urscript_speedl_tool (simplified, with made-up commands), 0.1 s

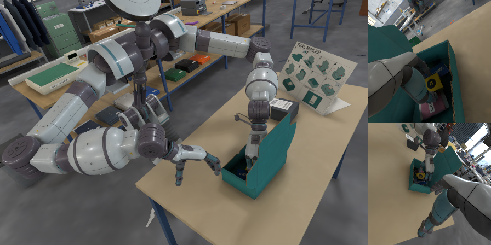R -68 680 575, 3 100 -9, 95 0 30, 119, tips 21 -14 152, 30 130 153, 6 130 155. L 176 833 719, 8 100 -4, 33 1 94, 52, tips 21 -18 153, 30 -90 155, 6 -90 155. Base. Camera 1673, -10 60 80, 99 17 0

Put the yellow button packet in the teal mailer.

right: speedl(in_tool([0.000, 0.000, 0.000, 0.00, 0.00, 0.00]), a=5)
right: rq_move(0)
right: set_thumb([0.000, 0.000, 0.000])
right: set_index([0.000, 0.000, 0.000])
right: set_middle([0.000, 0.000, 0.000])
left: speedl(in_tool([0.000, 0.000, 0.000, 0.00, 0.00, 0.00]), a=5)
left: rq_move(143)
left: set_thumb([0.000, 0.000, 0.000])
left: set_index([0.000, -0.010, 0.003])
left: set_middle([0.000, 0.000, 0.000])
set_base([0.000, 0.000, 0.00])
